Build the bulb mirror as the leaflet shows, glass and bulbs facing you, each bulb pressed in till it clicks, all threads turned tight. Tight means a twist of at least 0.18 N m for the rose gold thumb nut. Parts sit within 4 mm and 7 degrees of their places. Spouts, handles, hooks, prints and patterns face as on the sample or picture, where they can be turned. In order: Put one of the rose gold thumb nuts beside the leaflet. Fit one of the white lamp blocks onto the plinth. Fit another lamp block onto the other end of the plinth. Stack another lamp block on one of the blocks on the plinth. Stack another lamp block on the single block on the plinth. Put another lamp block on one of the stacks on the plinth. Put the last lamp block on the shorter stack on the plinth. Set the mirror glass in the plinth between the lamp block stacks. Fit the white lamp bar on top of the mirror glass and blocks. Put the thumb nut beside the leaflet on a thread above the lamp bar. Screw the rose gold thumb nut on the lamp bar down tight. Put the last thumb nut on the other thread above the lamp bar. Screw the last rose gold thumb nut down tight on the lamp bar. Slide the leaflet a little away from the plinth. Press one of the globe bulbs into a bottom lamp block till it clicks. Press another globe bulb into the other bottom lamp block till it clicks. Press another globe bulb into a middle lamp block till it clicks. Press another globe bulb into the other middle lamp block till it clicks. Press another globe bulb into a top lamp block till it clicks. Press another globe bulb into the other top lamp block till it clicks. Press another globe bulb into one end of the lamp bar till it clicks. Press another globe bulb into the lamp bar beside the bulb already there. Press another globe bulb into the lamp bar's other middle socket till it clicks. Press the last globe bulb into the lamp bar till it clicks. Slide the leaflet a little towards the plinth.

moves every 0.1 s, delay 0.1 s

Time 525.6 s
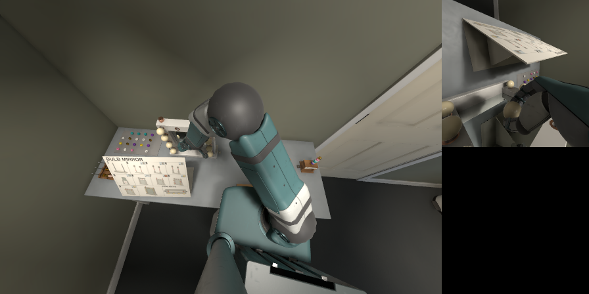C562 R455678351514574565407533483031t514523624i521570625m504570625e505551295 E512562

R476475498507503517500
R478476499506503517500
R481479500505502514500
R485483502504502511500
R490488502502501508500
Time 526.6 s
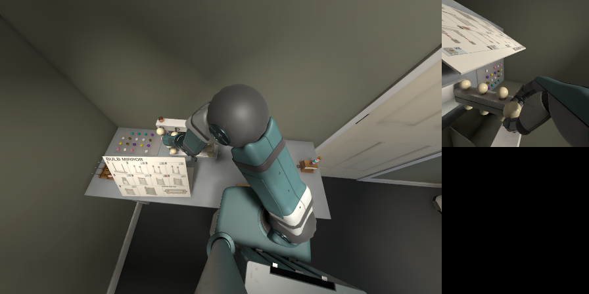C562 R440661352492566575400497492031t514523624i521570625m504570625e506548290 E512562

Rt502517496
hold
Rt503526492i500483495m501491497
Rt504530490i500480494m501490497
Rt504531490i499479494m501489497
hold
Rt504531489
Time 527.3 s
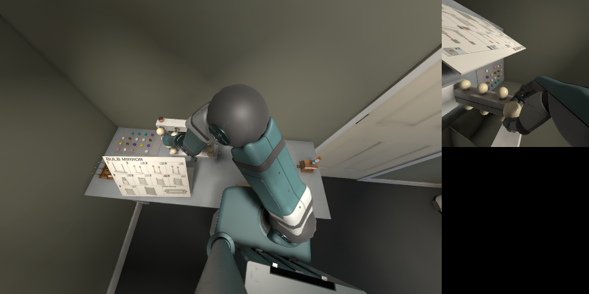C562 R440661352492566575400497492030t514524624i522569625m504569625e506548290 E512562

hold
hold
R501500502
R501500505500500499500
R501501506
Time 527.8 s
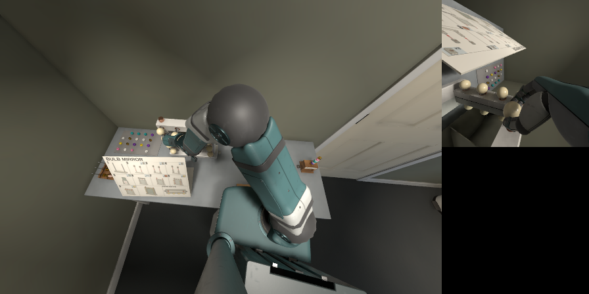C562 R440661352492566575400497492030t514524624i520569625m504569625e506548290 E512562

R501500505500501500500
R501499504
R500499503
R500500502
hold
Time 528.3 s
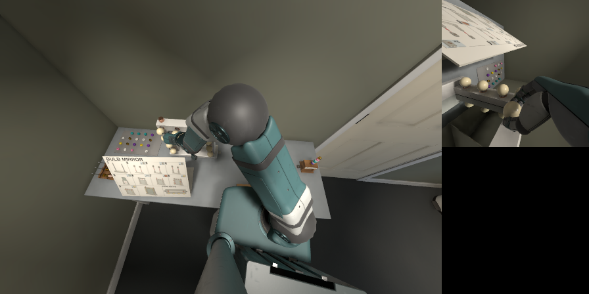C562 R440662354493566575400498493030t514524624i520569625m504569625e506548291 E512562

hold
hold
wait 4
R500500502
R500500504500501500500
R500500507
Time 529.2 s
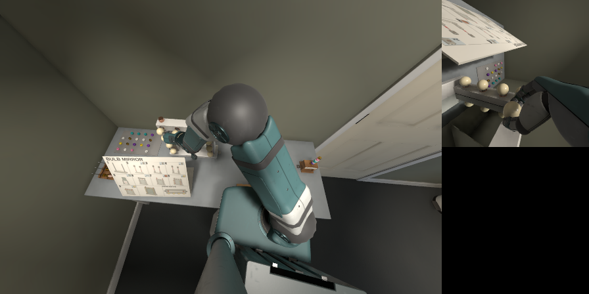C562 R440662355494566575400498494030t515524624i520569625m504569625e506549291 E512562

R501500508500501500500
R501500507500501500500
R500500507
R500501507
R500501507
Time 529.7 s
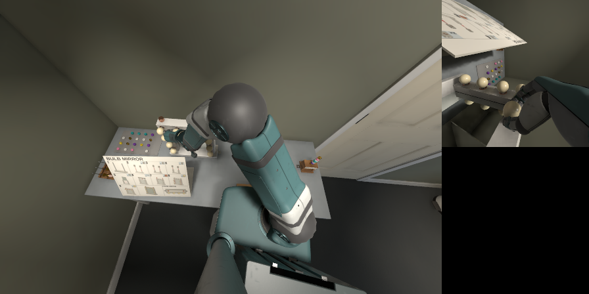C562 R440662358495566575400498495030t515524624i521569625m504569625e506549293 E512562

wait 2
R500501504
R500501501
R500500499
R500500497500499500500
R500500497
R500500497
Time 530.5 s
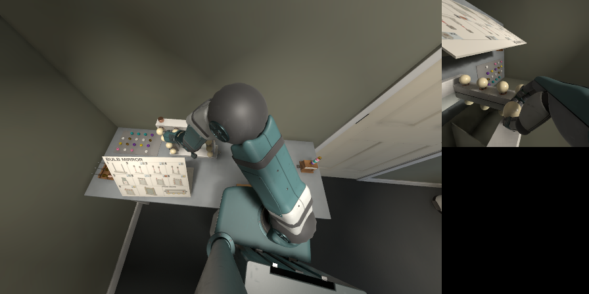C562 R440662356494566575400498494030t514524624i520569625m504569625e506549291 E512562

hold
R500500498
Rt503525493i500484496m500492497
R500500498500500500500t501509498i500495499m500497499
R500500499t500499500i500501500m500501500
R500500500t500498500i500504500m500504500
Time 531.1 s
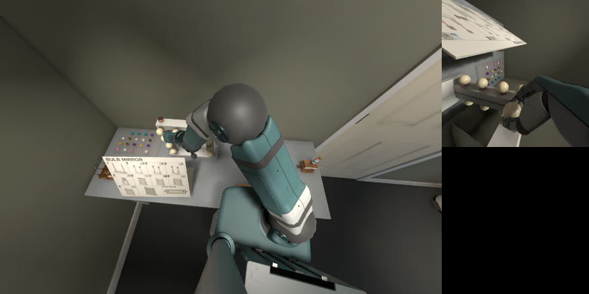C562 R440662356494566575400497494031t514522624i520569625m504569625e505549291 E512562

R501500501t500496500i500506500m500506500
Rt501494500i500509500m500508500
R501500501500500500500i500505500m500505500
Rt501498500
Rt501501500i501500500
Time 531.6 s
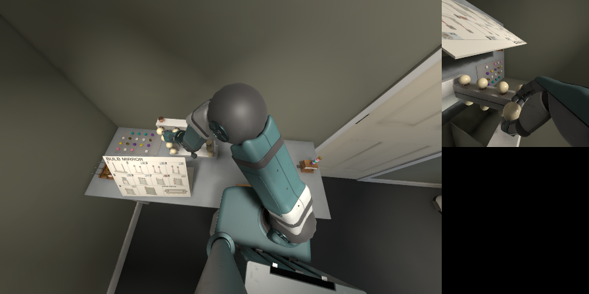C562 R440662357494566575400498495047t514515624i520577625m504577625e506549292 E512562

hold
hold
R501498496
R501495491500499500500
R502492487500498499500
R503492484500497497500
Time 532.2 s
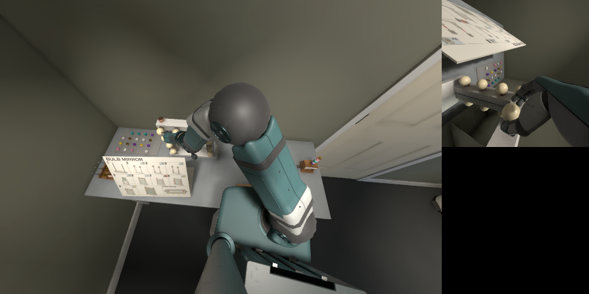C562 R440660354493566575400498493046t515517624i521577625m504577625e506548291 E512562

R506495484499496493500
R510499484498495489500
R517504484497494486500
R525509484496494483500
R532514486495495482500
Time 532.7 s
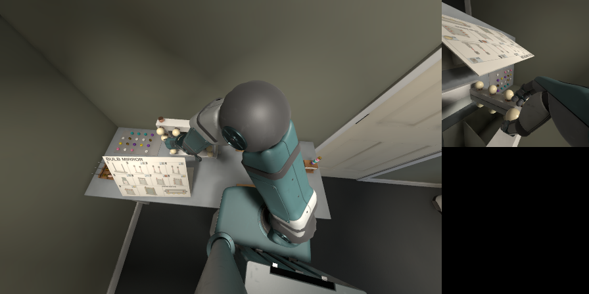C562 R447660346499569573402515484046t515517624i521577625m504577625e511543285 E512562

R536517488494496482500
R537518490494496483500
R538519492494496485500
R540519492494497485500
R543521492493497485500
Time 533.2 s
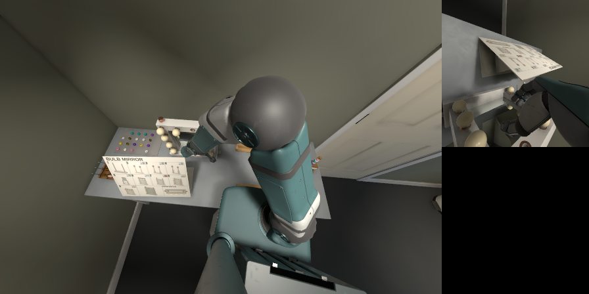C562 R467670339515573566413542473046t515517624i521577625m504577625e514541285 E512562

R545522491492497485500
R547523490491497485500
R547523490490496485500
R548522489489496486500
R548522488489497487500
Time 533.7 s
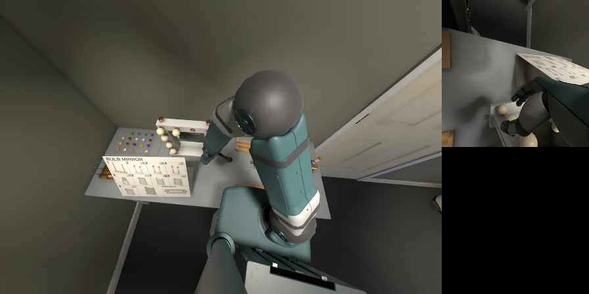C562 R494683332533577554431559458046t515517624i521577625m504577625e516543292 E512562

R548521487488497488500
R548520485487497489500
R548519484486498490500
R547518482485498491500
R546518481484499493500
